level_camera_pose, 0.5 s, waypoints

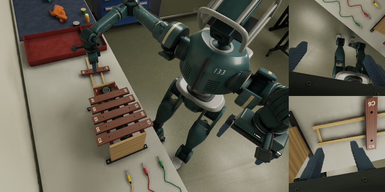R -211 838 812, 0 100 0, -38 0 93, 52. L 321 506 218, 0 100 0, -76 0 65, 110. Base. Camera 1029, 8 80 59, 100 -10 0
R447709453500600500462500593052 L580626305500600500424500565110 B500500500

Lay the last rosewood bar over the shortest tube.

R435737482500600501466499594052 L580627305
